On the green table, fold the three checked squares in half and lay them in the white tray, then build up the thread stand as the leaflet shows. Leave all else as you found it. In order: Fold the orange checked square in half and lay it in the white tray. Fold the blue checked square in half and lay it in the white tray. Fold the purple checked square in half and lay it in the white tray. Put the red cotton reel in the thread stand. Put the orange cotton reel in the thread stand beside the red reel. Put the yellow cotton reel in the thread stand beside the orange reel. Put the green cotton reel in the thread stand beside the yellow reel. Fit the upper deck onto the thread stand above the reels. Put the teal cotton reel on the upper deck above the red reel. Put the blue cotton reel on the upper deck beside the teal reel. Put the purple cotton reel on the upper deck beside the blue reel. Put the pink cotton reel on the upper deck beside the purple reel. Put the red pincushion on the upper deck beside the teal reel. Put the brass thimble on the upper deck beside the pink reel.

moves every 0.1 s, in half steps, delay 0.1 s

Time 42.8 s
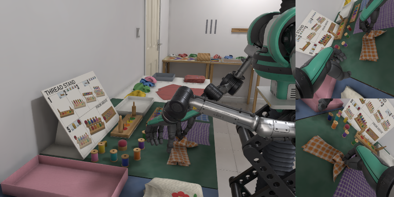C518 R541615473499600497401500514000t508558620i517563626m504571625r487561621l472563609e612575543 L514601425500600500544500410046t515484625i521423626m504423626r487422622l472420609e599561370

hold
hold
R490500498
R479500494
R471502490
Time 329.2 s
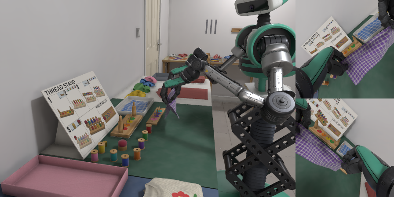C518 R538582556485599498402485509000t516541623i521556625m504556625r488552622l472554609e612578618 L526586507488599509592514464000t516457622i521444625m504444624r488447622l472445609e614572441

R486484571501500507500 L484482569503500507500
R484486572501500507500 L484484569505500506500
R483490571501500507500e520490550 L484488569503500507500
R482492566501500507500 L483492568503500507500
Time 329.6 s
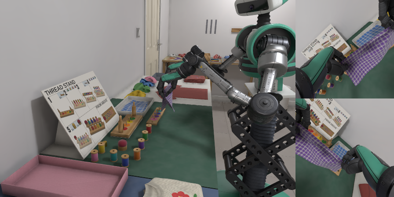C518 R534578570480598498402480509000t516541623i521556625m504556625r488552622l472554609e616577627 L523583520483598511591519464000t516457622i521444625m504444624r488447622l472445609e605575449

R482494566501500507500 L482494566503500507500
R483496568501502507500 L482494566503500507500
R483496571501502507500 L483496568503500507500
R483498571501500507500 L483496568503500507500
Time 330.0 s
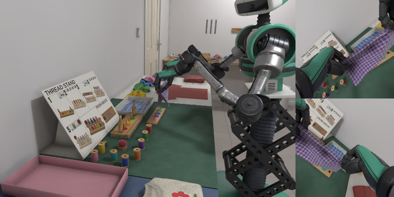C518 R531577584475597499404475509000t516541623i521556625m504556625r488552622l472554609e620575636 L519582534479597512590524464000t516457622i521444625m504444624r488448622l472445609e598579459

R479498569501500507500 L480496568503500507500
R476498566501500507500 L476496566503498507500
R471498560501502507500 L470498558502498506500
R466500553501500507500 L465500552502500506500
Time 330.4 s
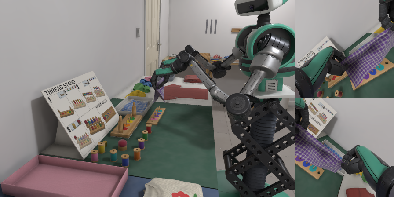C518 R526577597471596499405471509000t516541623i521556625m504556625r488552622l472554609e625574643 L515581548474596514589529465000t516457622i521444625m504444624r488448622l472445609e592581470

R460500546500500510500 L460500543503500507500
R458500537500500510500 L458500537505500509500
R460500530500502510500 L460498530505500509500
R465500526502500509500e493492503 L465498526505500509500
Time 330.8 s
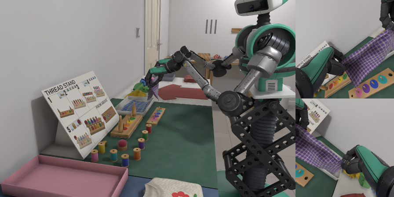C518 R518577607465594500407466509000t516541623i521556625m504556625r488552622l472554609e626572645 L507581558470594516588534466000t516457622i521444625m504444624r488448622l472445609e588580479

R469500522501500507500e494492505 L468500521503500507500
R474498519501500507500 L473500517502498506500
R477498513 L477498513502498506500
R484500508 L485500510
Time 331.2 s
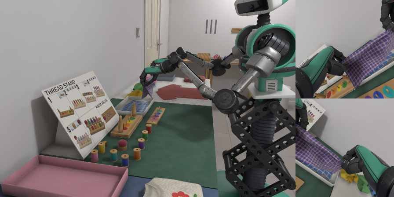C518 R512577612461592500408461509000t516541623i521556625m504556625r488552622l472554609e625571646 L500581562466592518586539467000t516457622i521444625m504444624r488448622l472445609e585580483

R491500505500500503500 L491498505
hold
hold
hold
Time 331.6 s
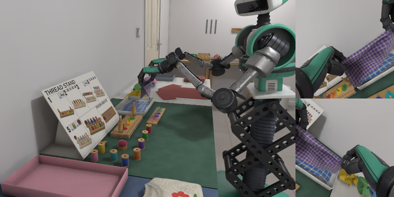C518 R509577613459591500409459509000t516541623i521556625m504556625r488552622l472554609e624571646 L497581564464592518586540468000t516457622i521444625m504444624r488448622l472445609e584579485

hold
R491500502500500503500 L493500501501500504500
R484500505499500506500 L483500504502500506500
R471498508500502510500 L471500508503500510500
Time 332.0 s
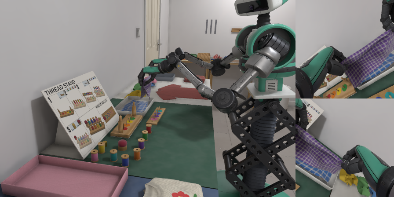C518 R509577613459591500409459509000t516541623i521556625m504556625r488552622l472554609e624571645 L497581564463591518585541468000t516457622i521444625m504444624r488448622l472445609e585579485

R460498512501502514500 L462500513506500513500
R452500514503500516500 L455500514505500516500
R449502513502500519500 L452500514507500518500
R449500513502502519500 L449500513508500519500
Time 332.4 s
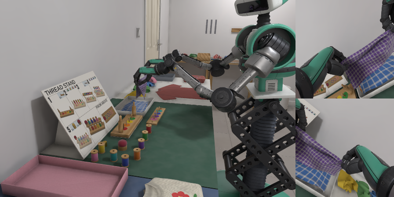C518 R501576615451587501413451509000t516542623i521556625m504556625r488552622l472554609e622571643 L490581566456587521582549469000t516457622i521444625m504444624r488448622l472445609e584579487

R450502515501502520500 L449500513508500519500
R450500515502502522500 L450500512508500519500
R450502515502500522500 L450500512508498519500e492492522
R450504512502500522500m500496498 L450504512508498519500e489488522
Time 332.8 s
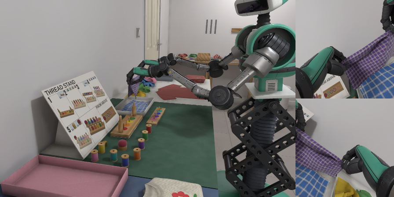C518 R490577618440580503420440509000t516542623i521556625m504556625r488552622l472554609e618572639 L479581569445580525575560471000t516457622i521444625m504444624r488448622l472445609e582578492

R452506514502502522500 L452504511509498521500e488488523
R455510511502502522500 L455508511509500521500
R456512513502502522500 L454508509508500519500
R459514510501500520500 L456510510507500518500
